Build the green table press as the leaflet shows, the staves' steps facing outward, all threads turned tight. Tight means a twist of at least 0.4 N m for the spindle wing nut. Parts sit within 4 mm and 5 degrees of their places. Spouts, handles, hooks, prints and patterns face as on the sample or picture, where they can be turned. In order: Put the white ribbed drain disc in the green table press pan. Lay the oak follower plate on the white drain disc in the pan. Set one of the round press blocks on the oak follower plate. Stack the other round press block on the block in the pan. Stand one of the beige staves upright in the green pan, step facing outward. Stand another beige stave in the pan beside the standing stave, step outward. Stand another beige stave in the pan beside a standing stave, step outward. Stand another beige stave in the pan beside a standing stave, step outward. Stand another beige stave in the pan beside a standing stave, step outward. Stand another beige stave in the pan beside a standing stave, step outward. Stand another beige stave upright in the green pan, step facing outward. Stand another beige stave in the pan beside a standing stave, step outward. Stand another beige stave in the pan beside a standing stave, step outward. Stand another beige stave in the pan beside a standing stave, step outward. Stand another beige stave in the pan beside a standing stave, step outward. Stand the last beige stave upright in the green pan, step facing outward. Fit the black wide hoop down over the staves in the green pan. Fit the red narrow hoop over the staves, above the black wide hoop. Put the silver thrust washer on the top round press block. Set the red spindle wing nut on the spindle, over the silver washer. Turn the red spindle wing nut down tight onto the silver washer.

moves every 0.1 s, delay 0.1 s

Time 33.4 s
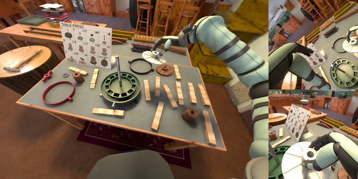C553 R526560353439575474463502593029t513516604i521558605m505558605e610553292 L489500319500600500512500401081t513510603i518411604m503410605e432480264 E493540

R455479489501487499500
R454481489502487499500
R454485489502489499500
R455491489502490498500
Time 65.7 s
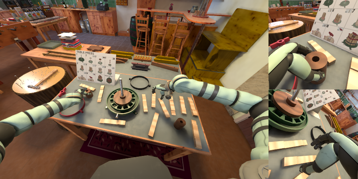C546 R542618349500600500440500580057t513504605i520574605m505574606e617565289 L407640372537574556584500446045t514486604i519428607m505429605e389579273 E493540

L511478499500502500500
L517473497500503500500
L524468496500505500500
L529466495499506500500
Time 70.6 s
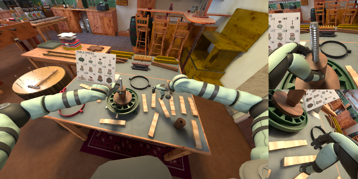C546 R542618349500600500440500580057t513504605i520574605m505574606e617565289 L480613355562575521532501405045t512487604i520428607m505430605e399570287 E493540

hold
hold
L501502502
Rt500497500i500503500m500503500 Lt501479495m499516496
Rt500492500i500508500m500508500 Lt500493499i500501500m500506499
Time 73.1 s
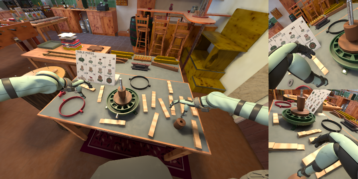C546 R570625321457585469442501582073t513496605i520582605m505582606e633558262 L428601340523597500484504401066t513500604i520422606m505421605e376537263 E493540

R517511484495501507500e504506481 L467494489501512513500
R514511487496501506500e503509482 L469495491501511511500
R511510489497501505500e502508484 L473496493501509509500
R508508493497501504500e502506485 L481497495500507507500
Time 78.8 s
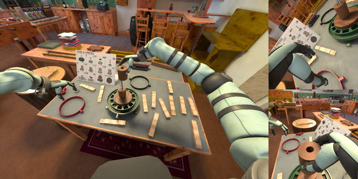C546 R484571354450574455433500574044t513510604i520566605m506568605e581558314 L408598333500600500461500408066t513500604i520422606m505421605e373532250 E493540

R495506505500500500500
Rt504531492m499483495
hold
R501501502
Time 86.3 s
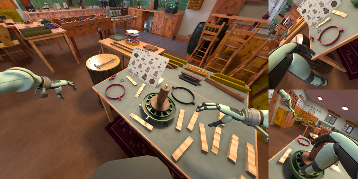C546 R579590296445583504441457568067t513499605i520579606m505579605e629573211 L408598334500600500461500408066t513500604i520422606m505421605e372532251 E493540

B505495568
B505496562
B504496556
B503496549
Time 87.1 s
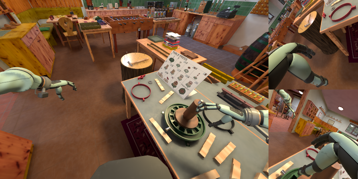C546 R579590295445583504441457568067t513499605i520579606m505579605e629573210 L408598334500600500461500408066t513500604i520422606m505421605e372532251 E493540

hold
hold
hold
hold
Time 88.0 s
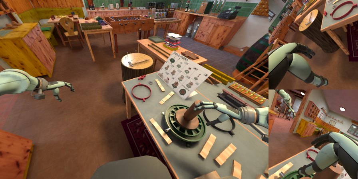C546 R576590299445583502438457566067t513499605i520579606m505579605e630573216 L404598330500600500465500406066t513500604i520422606m505421605e371532246 E491540

E405485
E420488
E450493
hold
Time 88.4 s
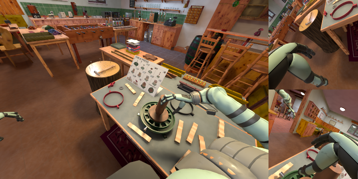C541 R545591321448583482418457538067t513499605i520579606m505579605e626574264 L373599287500600500502500400066t513500604i520422606m505421605e374534197 E469537

hold
hold
hold
hold
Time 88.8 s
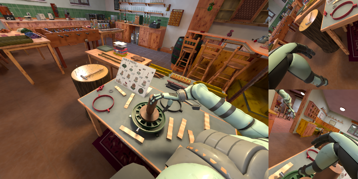C540 R537592325450583477415457531067t513499605i520579606m505579605e622575275 L369600276500600500511500401066t513500604i520422606m505421605e377534186 E464536

hold
R506504500500501499500t500503500i500497500m500497500
R513507497501502498500t500505500i500496500m500495500
R522511494502503496500i500496500
R530515490503504494500t499505500i500496500m500495500
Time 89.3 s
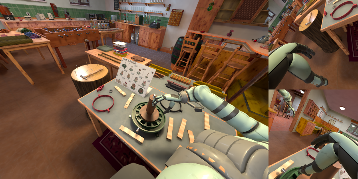C540 R541594323451585480415459533061t513502605i520576605m505575605e623575271 L369600276500600500511500401066t513500604i520422606m505421605e377534186 E464536

R538519487504505492500t499504500i500496500e497508448
R543522486505506491500t500504500i500499500m500498500e491513444
R545524485506507490500t501513499i499494500m500494499e486512443
R546524485506508489500t500502500i500499500m500498500e482511443
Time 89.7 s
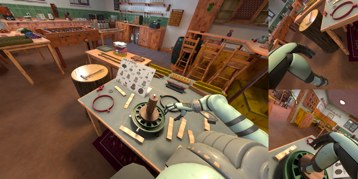C540 R558603317460591490414466538052t513507605i520573605m505572605e621578253 L369600276500600500511500401066t513500604i520422606m505421605e377534187 E464536

R545523485506509488500t501512499i499492500m500494499e476514448
R545524484506509487500t500495500i500501500m500502500e474511452
R545524484506509487500e473507454
R545523485507509487500e468513459
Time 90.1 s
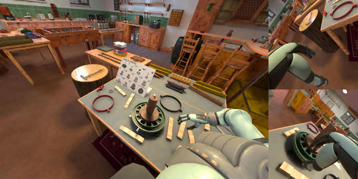C540 R579613310476597504415477547042t513514604i520568606m505568605e612585233 L369600276500600500511500401066t513500604i520422606m505421605e377534187 E464536

R545524485507510486500e462520464
R545525484507510486500e462518470
R545524484507510486500e464515475
R545524485507510486500
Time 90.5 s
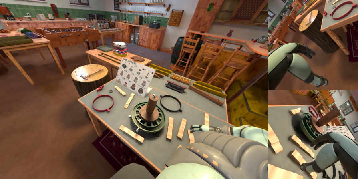C540 R600623303497598518419488557050t513508604i520571606m505570605e599593221 L369600276500600500511500401066t513500604i520422606m505421605e377535187 E464536

R545525485507510486500
R544525485507510487500
R545525485507510487500e476509491
R544525486506509488500e486500490
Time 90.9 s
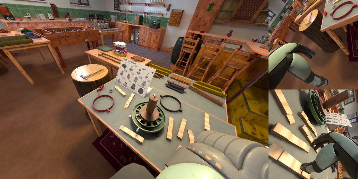C540 R620633295520594527427495568050t513508604i520571606m505570605e587600217 L369600276500600500511500401066t513500604i520422606m505421605e377534187 E464536

R539522487505507490500e493496491
R533518489504505493500e493501496
R525514493502504495500
R516509497501503496500
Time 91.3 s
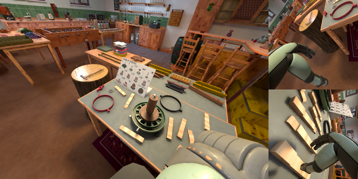C540 R637642289534589532433499575050t513508604i520571606m505570605e585601216 L369600276500600500511500401066t513500604i520422606m505421605e377535187 E464536

R507505500
R502502501
hold
hold
R498501506500498500500t500504500i500498499m500498500
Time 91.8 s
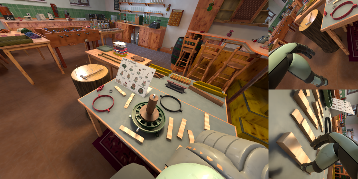C540 R640643288537588531435500576050t513508604i520571606m505570605e585602217 L369600276500600500511500401066t513500604i520422606m505421605e377535187 E464536

R495501512500496500500i500499500m500499500
R492501518500493500500t500514499i500494500m500494500
R489501523500490500500t500501500i500499500m500500501
R488501526500489500500t500511499i500493500m500494500
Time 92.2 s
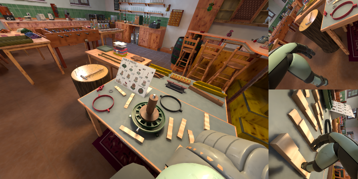C540 R638643293535587534430500572043t513513604i520569605m505569605e587602219 L369600276500600500511500401066t513500604i520422606m505421605e377534187 E464536

R488501527500490500500t500495500i501500500m500500501
R488502526500490501500i501500500m500499500
R488503524500490501500i500502500
R491506518500492500500m500501500
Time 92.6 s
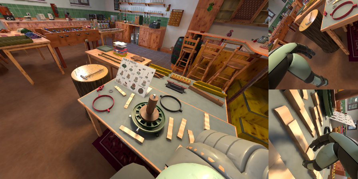C540 R632644304529587539420500559038t513515604i520566605m505566606e592603225 L369600276500600500511500401066t513500604i520422606m505421605e377534187 E464536

R495510512500495500500
R498514506e493507502
R500515503
R500512501
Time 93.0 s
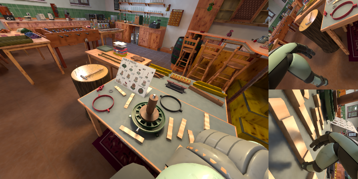C540 R629648309525587541415500552042t513512604i520567605m505567606e593606230 L369600276500600500511500401066t513500604i520422606m505421605e377534187 E464536

R500509501
hold
hold
hold
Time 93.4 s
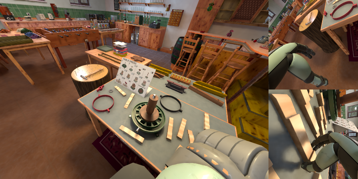C540 R629651310525587541415500553042t513512604i520567605m505567606e592607231 L369600276500600500511500401066t513500604i520422606m505421605e377534187 E464536

hold
R501502501t500505501i500495500m500494500
R501503501
Rt500505500
Rt500505500i500495500m500494500
Rt500505500i501495500m500494500
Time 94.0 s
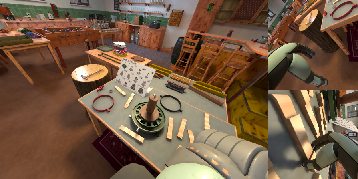C540 R629651310525587542415499553033t513517605i519565605m505561606e592607231 L369600276500600500511500401066t513500604i520422606m505421605e377534187 E464536

Rm500494500
Rt500499500i501495500m500499500
Ri500494500m500500499
hold
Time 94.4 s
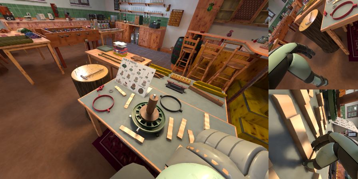C540 R629651310525587542415499553030t513517605i520563606m505558606e592607231 L369600276500600500511500401066t513500604i520422606m505421605e377534187 E464536

Ri500493499
R502501501499500499500i500493500
R502498502
R499491504499501500500t500502500i500499500
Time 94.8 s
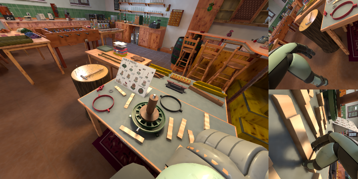C540 R629651309525587541415500553029t513516605i520557606m505558605e592607231 L369600276500600500511500401066t513500604i520422606m505421605e377534187 E464536

R495485506499502502500t500511498i500497499m500496499
R488481510498504504500t501520495i499493497m500492497
R481477516496506507500t502524493i499490496m500490496
R476475521494508510500t502522493i499489496
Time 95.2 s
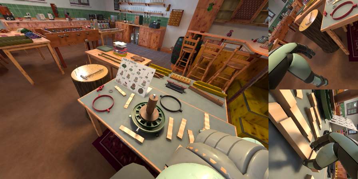C540 R625643313524590538418498557025t513519604i520557605m506557605e594605229 L369600276500600500511500401066t513500604i520422606m505421605e377534187 E464536

R471476525493510512500i499489497m499489497e510491500
R471477527492510512500e512491505
R472478528491509513500
R473480527490508514500
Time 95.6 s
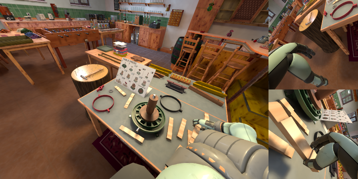C540 R612633323512596524428492569024t513520604i520557605m505557605e600601233 L369600276500600500511500401066t513500604i520422606m505421605e377535187 E464536

R475481526489508514500
R476483526489507513500
R477485527488506513500
R479486527487505513500e517485526
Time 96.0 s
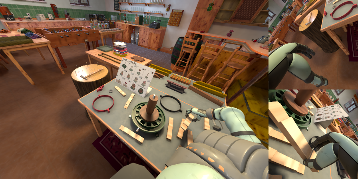C540 R600625333494600506438491578024t513520604i520557605m505557605e611594244 L369600276500600500511500401066t513500604i520422606m505421605e377535187 E464536

R481488526487504513500e513487527
R481491525487503513500e511486527
R481492525487503513500e509485528
R482494525487502513500
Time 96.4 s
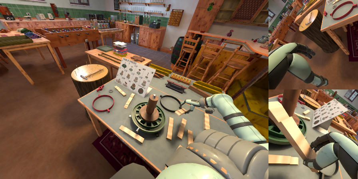C540 R590619343475596487444497583024t513520604i520557605m505557605e618587260 L369600276500600500511500401066t513500604i520422606m505421605e377534186 E464536

R482496525487500513500
R481498525487499512500
R480500525487498512500
R480501524487497512500
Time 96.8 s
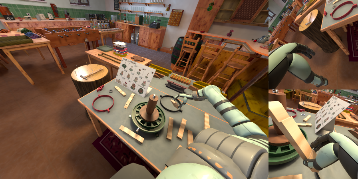C540 R581617353457584468444503583024t513520604i520557605m505557605e619582277 L369600276500600500511500401066t513500604i520422606m505421605e377534186 E464536

R479503523486497512500
R478504522487495512500
R478505520488494511500
R478506519488493511500e477513530
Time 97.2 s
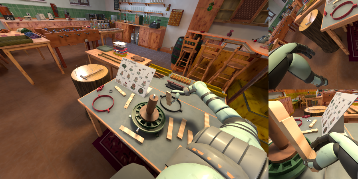C540 R571617361446566448437509577024t513520604i520557605m505557605e613582295 L369600276500600500511500401066t513500604i520422606m505421605e377534186 E464536

R477507517488492511500e471519529
R477508516489491510500e467517528
R477509514489491510500e466513527
R479510510490492509500e468513521
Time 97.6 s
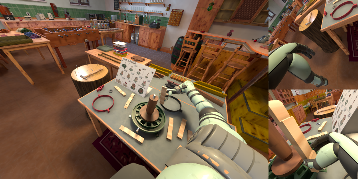C540 R560619367444546431426510566024t513520604i520557605m505557605e598589312 L369600276500600500511500401066t513500604i520422606m505421605e377534186 E464536

R481510506493493507500t503521494i498488497m500489496e472515512
R485509501495495504500e484514501
R490509498497497502500e496512492
R494507498
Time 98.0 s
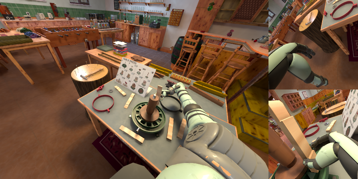C540 R552622366447533422419509558024t514520604i520557606m506557605e584593321 L369600275500600500511500401066t513500604i520422606m505421605e378534185 E464536

R497505499
R499504501
hold
hold
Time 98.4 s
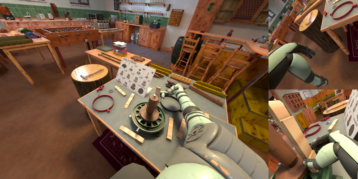C540 R550623365448533421419509558024t514519604i520557606m506557605e583596319 L369600276500600500511500401066t513500604i520422606m505421605e377534186 E464536

hold
R500503502497501502500
R499505501494502504500e500511491
R499506501494502505500e496514491
R499506502495503505500e495514491
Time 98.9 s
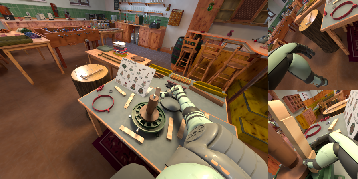C540 R550624364446528421419509558024t514519604i520557606m506557605e582597319 L369600276500600500511500401066t513500604i520422606m505421605e377534186 E464536

R500507503497502503500e498510492
R501508504e500506495
R499506508
R498505512t501522493
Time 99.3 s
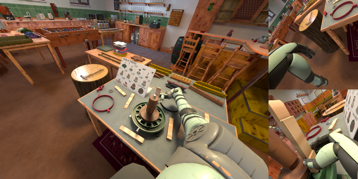C540 R549626364442521421421508560024t514519604i520557606m506557605e579599319 L369600276500600500511500401066t513500604i520422606m505421605e377534186 E464536

R499505508503500499500
R501505502507500500500
R503506496510500501500
R503506494510500500500t498522494i499488496
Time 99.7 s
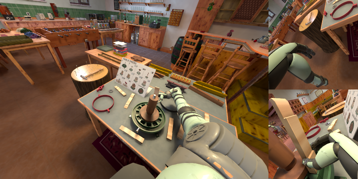C540 R549627365442525422421505561024t515519604i520557606m506556605e578599320 L369600276500600500511500401066t513500604i520422606m505421605e377534186 E464536

R502504498506500500500
hold
hold
R501502503500500500500t503523493i499490497m499490496
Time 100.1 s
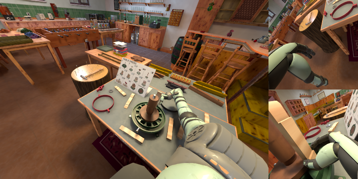C540 R549628362442533425421499561025t512519605i520556605m506556605e579603315 L369600276500600500511500401066t513500604i520422606m505421605e377534186 E464536

R501502503
R501506504t501512498i499495499m500495498
R501511504t499500500i499500500m501500500
R501512504t500499500i500501500m500501500
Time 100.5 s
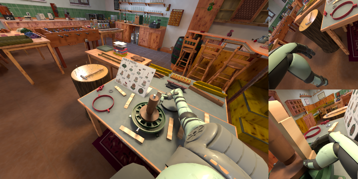C540 R549629362442533425421499561025t513519605i520556605m505556605e579603315 L369600276500600500511500401066t513500604i520422606m505421605e377534186 E464536

Rt500499500i500502500m500502500
R502502505t500499500i500502500m500502500
R504499507t500497500i500502500m500503500
R507498509499502499500t500493500i500508500m500508500
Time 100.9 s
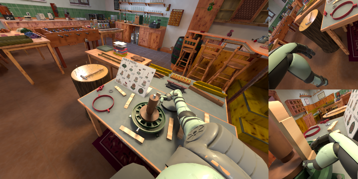C540 R549631363442533425421499561029t512516605i520558605m506559605e578602316 L369600276500600500511500401066t513500604i520422606m505421605e377534186 E464536

R510497509498505498500t500491500i500512500m500512500
R513497507497507496500
R516498505496510494500
R517499502495513493500e517516470
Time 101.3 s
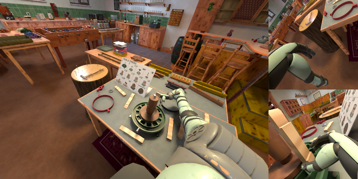C540 R553629365439533428425504566047t512509605i520569606m506569605e581601316 L369600276500600500511500401066t513500604i520422606m505421605e377534186 E464536

R517500499494514492500t501500500e516518466
R517502498493515491500
R516503498493515491500
R516503498494515492500
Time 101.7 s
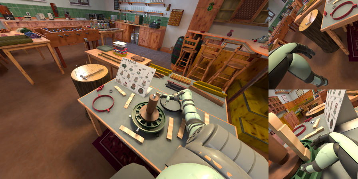C540 R560628364429536440442519579051t513507605i520571605m506571605e587606305 L369600276500600500511500401066t513500604i520422606m505421605e377534186 E464536

R517503498494515492500
R517503498493515492500
R517503498493515491500
R517504498494515491500e509505473
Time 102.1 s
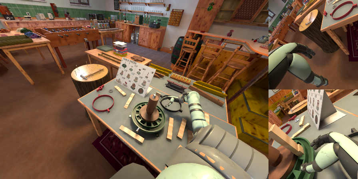C540 R567629363421540454465533588051t513507605i520571605m506571605e593609294 L369600276500600500511500401066t513500604i520422606m505421605e377534186 E464536

R518504498494515492500e508504474
R518504498493515492500e509502475
R518504498493515491500
R518503498494515491500
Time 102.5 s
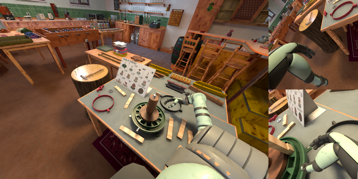C540 R574630361418547468492545589051t513507605i520571605m506571605e596610286 L369600276500600500511500401066t513500604i520422606m505421605e377534186 E464536

R519503497494515491500
R519504497494515491500
R519504497494515492500
R520504496493515492500e508497481
